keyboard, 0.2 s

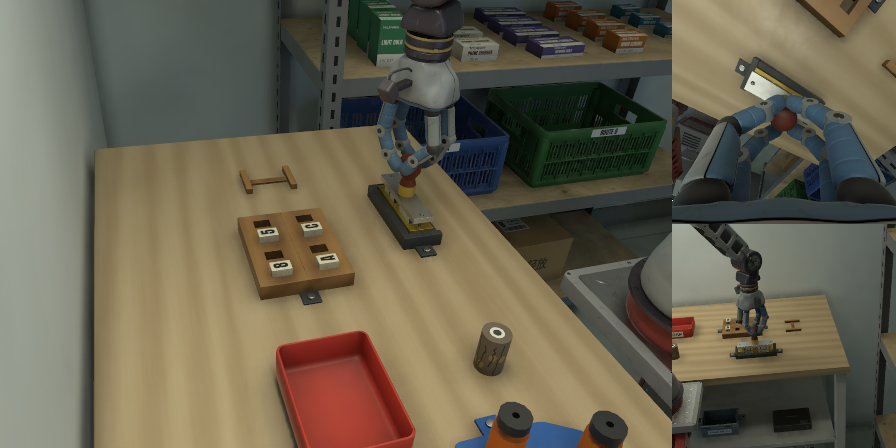R 130 399 747, 0 100 0, -78 0 62, 0, tips 20 -5 144, 18 9 146, -18 10 146, -18 -10 146. Base. Camera 1299, 4 57 82, 100 -6 0

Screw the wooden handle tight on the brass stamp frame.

> e23 thumb 0 -1 1 index 0 1 1 middle 0 1 0 ring 0 -1 0
